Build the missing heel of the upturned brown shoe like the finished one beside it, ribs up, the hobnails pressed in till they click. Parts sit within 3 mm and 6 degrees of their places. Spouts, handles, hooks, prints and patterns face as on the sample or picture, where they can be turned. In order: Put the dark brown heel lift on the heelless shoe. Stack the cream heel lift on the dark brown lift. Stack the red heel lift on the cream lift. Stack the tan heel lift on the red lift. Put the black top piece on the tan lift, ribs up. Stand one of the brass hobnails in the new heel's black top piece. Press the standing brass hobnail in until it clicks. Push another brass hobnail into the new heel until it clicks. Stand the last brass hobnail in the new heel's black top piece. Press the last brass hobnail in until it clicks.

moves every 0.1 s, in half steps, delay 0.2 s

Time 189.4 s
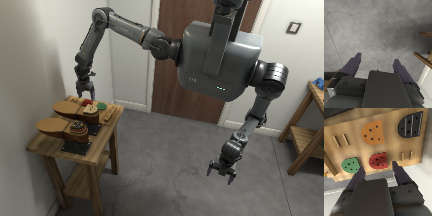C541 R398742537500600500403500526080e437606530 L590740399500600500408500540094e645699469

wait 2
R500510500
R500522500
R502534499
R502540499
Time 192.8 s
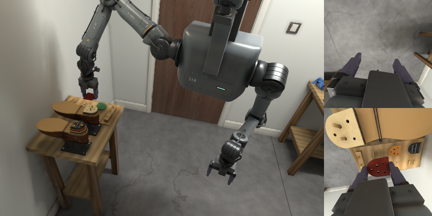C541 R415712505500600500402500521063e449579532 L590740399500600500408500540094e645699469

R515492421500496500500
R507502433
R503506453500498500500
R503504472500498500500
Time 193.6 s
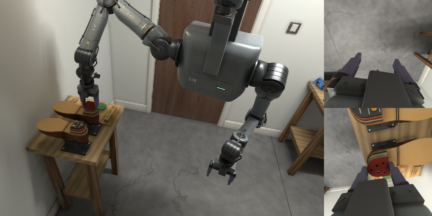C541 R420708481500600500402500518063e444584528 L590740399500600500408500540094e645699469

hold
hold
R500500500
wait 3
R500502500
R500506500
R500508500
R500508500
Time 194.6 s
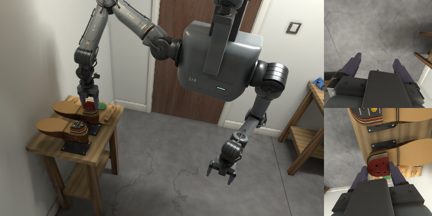C541 R420709481500600500402500518063e443585528 L590740399500600500408500540094e645699469

R500508500
R500510500
R500512500
R500510500
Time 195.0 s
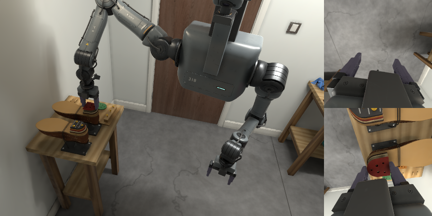C541 R420711481500600500402500518063e442586527 L590740399500600500408500540094e645699469

R498508501
R500508500
R500508500
R500508500
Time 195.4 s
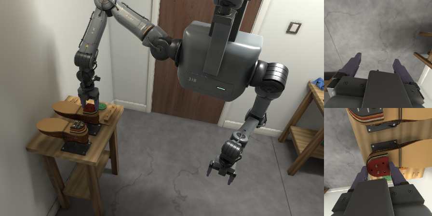C541 R420713481500600500402500518063e442588527 L590740399500600500408500540094e645699469

hold
hold
R500502500500500500511
hold
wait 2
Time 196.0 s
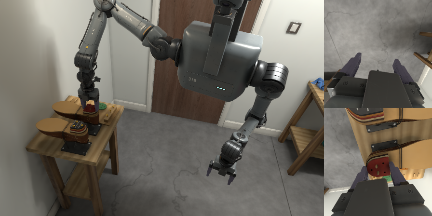C541 R420713481500600500402500518063e441588527 L590740399500600500408500540094e645699469

R500500500
hold
R500496500
R500488500
R498478505500502500500
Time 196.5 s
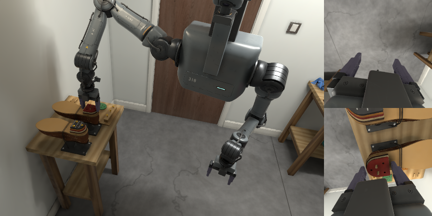C541 R420714481500600500402500518074e441588527 L590740399500600500408500540094e645699469

R484474523
R464476542500504500500
R447490563
R436508577500502500500
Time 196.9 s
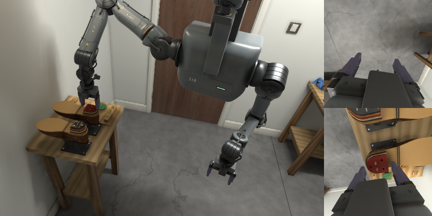C541 R418709485500600500402500519074e445583529 L590740399500600500408500540094e645699469

R432520583500502500500
R435530580500504500500
R443550568
R451572557500502500500
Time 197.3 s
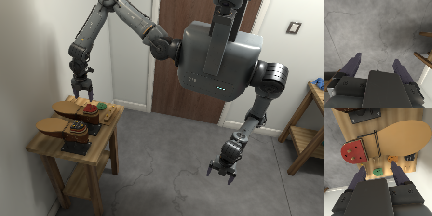C541 R404711502500600500402500522074e445584530 L590740399500600500408500540094e645699470

R461586546500504500500
R468592536
R477584521501502502500
R488570508501502502500
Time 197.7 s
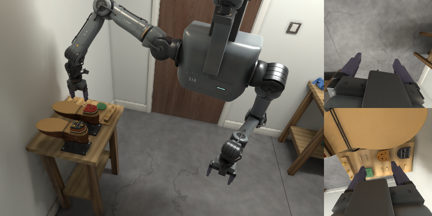C541 R393730515501600500403501524074e438599528 L590740399500600500408500540094e645699470

R495550502501504502500
R498528501
R497512499
R499506498
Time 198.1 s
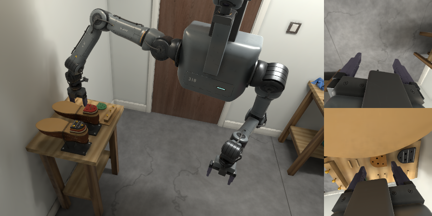C541 R392741516500600500403500526074e435609527 L590740399500600500408500540094e645699469

hold
hold
hold
hold
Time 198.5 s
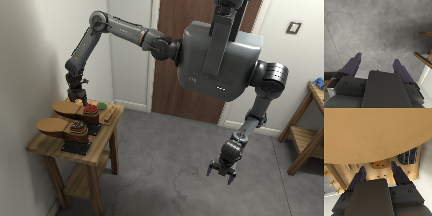C541 R392742516500600500403500526074e435610527 L590740399500600500408500540094e645699469

hold
R500510500
R500522500
R503536501
R503542501
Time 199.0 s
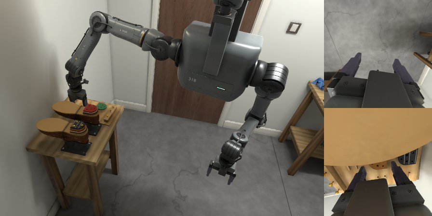C541 R392744516500600500403500526074e435612526 L590740399500600500408500540094e645699469

R500534500
R500520500500500500460
R500510500500500500460
R499504503500500500460
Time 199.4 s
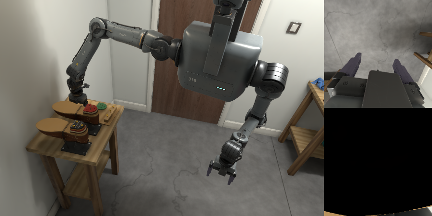C541 R392751516500600500403500526074e434618525 L590740399500600500408500540094e645699469

R498502501500500500460
R500502500500500500490
R502502499500500500490
R502502499500500500490
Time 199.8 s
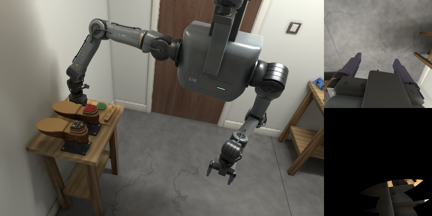C541 R392752516500600500403500526060e434618525 L590740399500600500408500540094e645699469

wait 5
R502490499
R502476499
R504454498500498500500
R514434496500496500500
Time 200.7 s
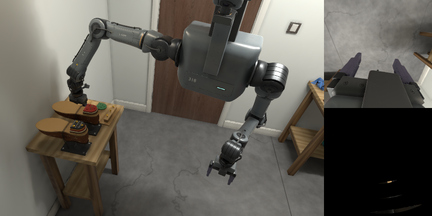C541 R392749516500600500403500526060e434616525 L590740399500600500408500540094e645699469

R531420495
R548418489500498500500
R560418486499498498500
R562418483499498498500
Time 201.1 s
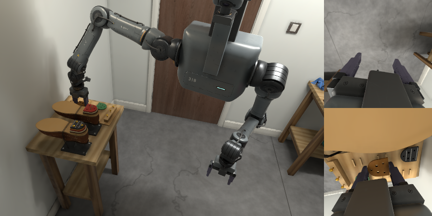C541 R400731514499600500403499524060e438599528 L590740399500600500408500540094e645699469

R561420475499498498500
R559426460499496498500
R553436443
R545446429
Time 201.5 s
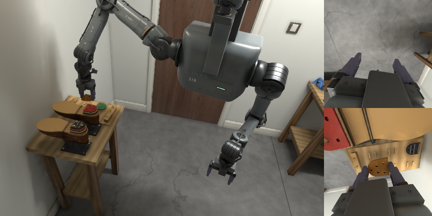C541 R412716508500600500402500522060e446582531 L590740399500600500408500540094e645699469

R532466420501498497500
R522484418502496499500
R513498426
R508504439500498500500
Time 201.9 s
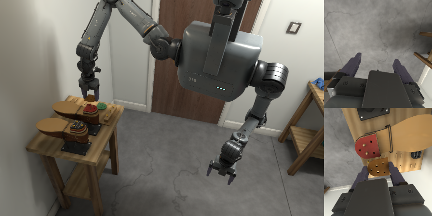C541 R419708492500600501402500520060e447579529 L590740399500600500408500540094e645699469

R503504459497498499500
R502502475498498501500
R501502488500498500500
R500502496
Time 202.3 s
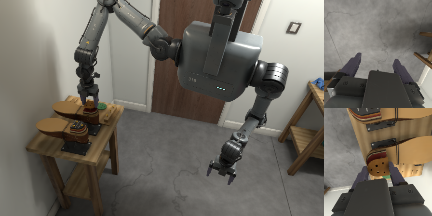C541 R420708482500600500402500518060e444583527 L590740399500600500408500540094e645699469

hold
hold
hold
hold
hold
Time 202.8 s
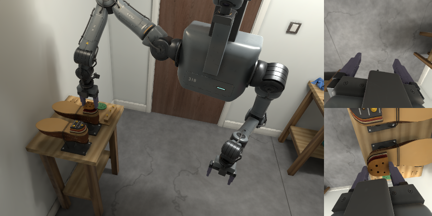C541 R420708481501600500402500518060e443584527 L590740399500600500408500540094e645699469

hold
R500502500
R500504500
R502508499
R500510500
R500510500
R500510500
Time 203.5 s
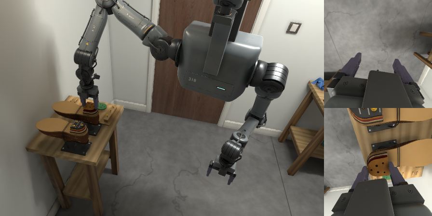C541 R420710481501600500402501518060e443585527 L590740399500600500408500540094e645699469

R500512500
R500510500
hold
hold
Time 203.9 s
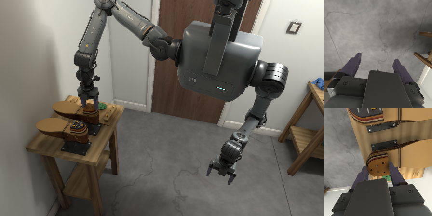C541 R420712481500600500402500518060e442586526 L590740399500600500408500540094e645699469

R500502500500500500511
hold
hold
hold
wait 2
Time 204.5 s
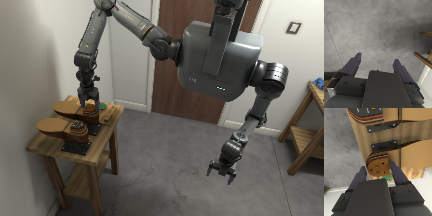C541 R420712481500600500402500518071e442587526 L590740399500600500408500540094e645699469

R501494502
R499484503500502500500
R486478513
R466478526500502500500
R446486542500502500500
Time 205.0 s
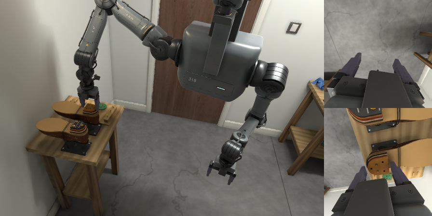C541 R419709482500600500402500519071e443584527 L590740399500600500408500540094e645699469

R429498552500502500500
R419508559500502500500e495504494
R418510561500502500500
R418510561500502500500
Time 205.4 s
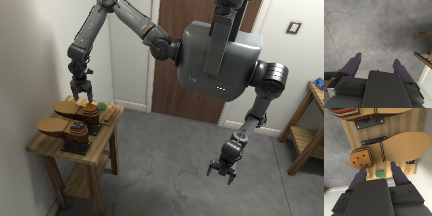C541 R402709495501600500402501521071e444583527 L590740399500600500408500540094e645699470

R417512559501504502500
R420522560501504502503
R425536558
R433552555
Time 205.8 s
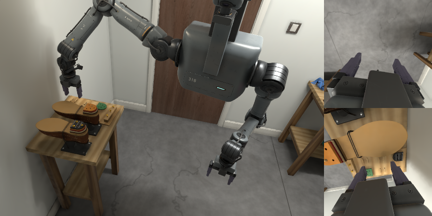C541 R387712507501600500403500523071e440590526 L590740399500600500408500540094e645699470

R440564551501502502500
R447574544
R452580535501502502500
R463578525500504500500
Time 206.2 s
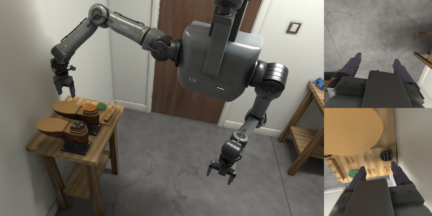C541 R373725518500600500403500523074e434607523 L590740399500600500408500540094e645699470

R478568514
R490552507501502502500
R496532500501502502500
R497516499
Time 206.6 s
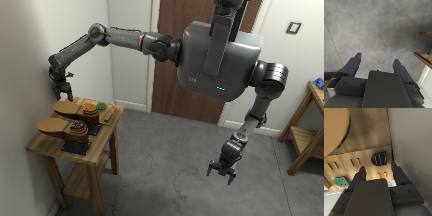C541 R368739522501600500403501525074e433628522 L590740399500600500408500540094e645699469

R497508499
hold
R499502498
hold
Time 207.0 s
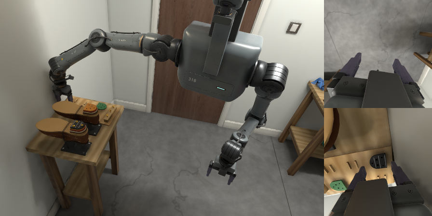C541 R368742522500600500403500526074e433631521 L590740399500600500408500540094e645699469

hold
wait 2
R500510500
R500522500
R502536499
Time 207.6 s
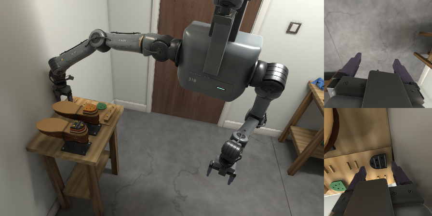C541 R367742522500600500403500526074e433633520 L590740399500600500408500540094e645699469

R500542500500502500500
R500534500
R500520500500500500460
R498510501500500500460
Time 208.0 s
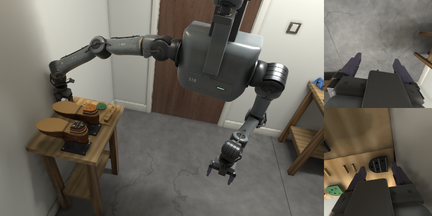C541 R368750522500600500404500527074e434643515 L590740399500600500408500540094e645699469

R500504500500500500460
R500502500
R498500501501500502460
R500500500500500500490
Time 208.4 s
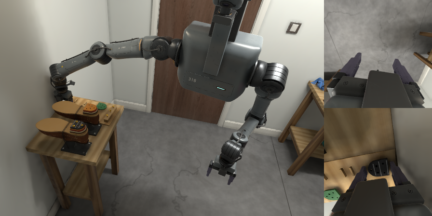C541 R368752522500600500404500527058e434645514 L590740399500600500408500540094e645699469

R500500500500500500490
R499500498500500500490
R500500500500500500490
hold
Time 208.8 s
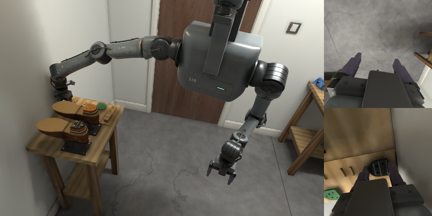C541 R368752522500600500404500527055e434645514 L590740399500600500408500540094e645699469

hold
hold
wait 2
R501490502500498500500
R501476502
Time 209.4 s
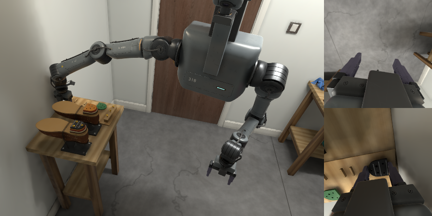C541 R368752522500600500404500527055e434645514 L590740399500600500408500540094e645699469

R503462501
R509452496500498500500
R516448493
R535450486500498500500e493372503
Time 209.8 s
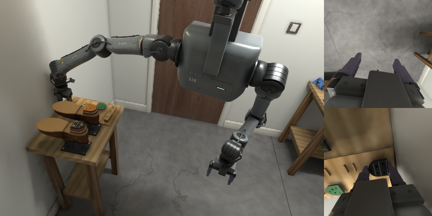C541 R368744522500600500403500525055e433633521 L590740399500600500408500540094e645699469

R558448483e500374496
R573444482497498499500
R580440483
R586438481
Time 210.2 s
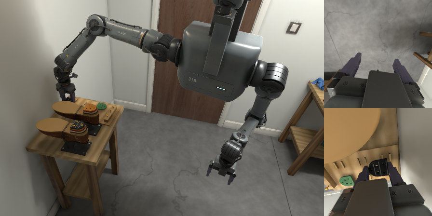C541 R381731518499600500403499523055e433606521 L590740399500600500408500539094e645699469

R586436477499498498500
R585440470
R582444458
R578448445501496497500
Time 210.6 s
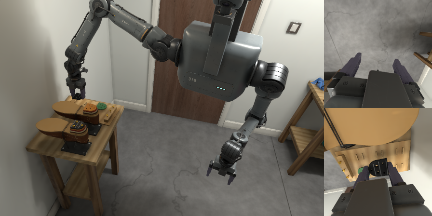C541 R398719513499600500403499523055e440585521 L590740399500600500408500540094e645699469

R571454435e529446487
R564464427e519462485
R551478422500498500500e508482488
R535492423e494500487
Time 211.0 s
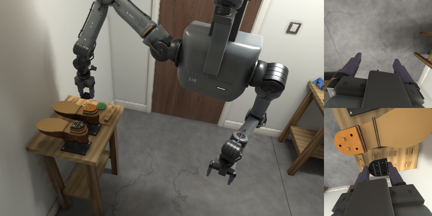C541 R415708497500600500402500521055e447573519 L590740399500600500408500540094e645699469

R523502428499498498500
R516504442499496498500
R510504463
R506502480
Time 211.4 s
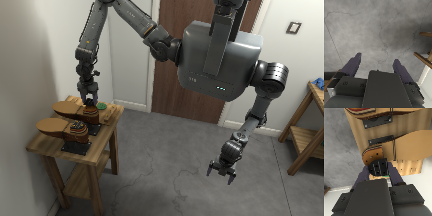C541 R419708484500600500402500519055e445574516 L590740399500600500408500540094e645698469

R502500490
R500500496
hold
hold
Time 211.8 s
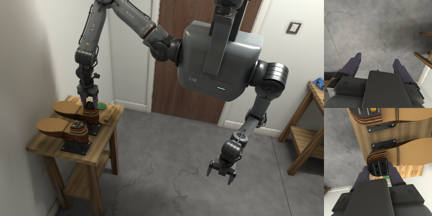C541 R420708481501600500402501519055e444575516 L590740399500600500408500540094e645698469

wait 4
R500502500
R500504500
R500508500
R500510500
R500510500
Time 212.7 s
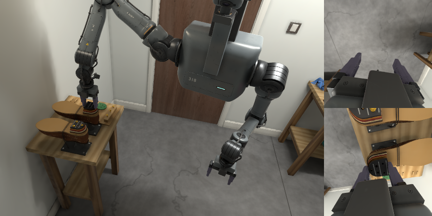C541 R420709481501600500402501519055e443576516 L590740399500600500408500540094e645698470

R500508500
R500508500501500502500
hold
R500500500500500500500
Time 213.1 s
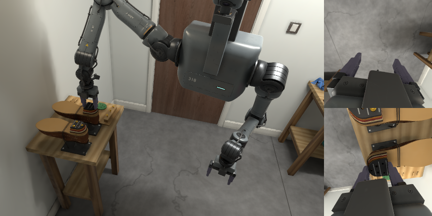C541 R420710481501600500402501519055e443577516 L590740399500600500408500540094e645698469

hold
hold
hold
hold
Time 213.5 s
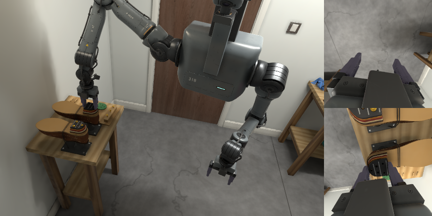C541 R420710481501600500402501519055e443577516 L590740399500600500408500540094e645699470

hold
R500500500501500502511
hold
R500500500500500500500
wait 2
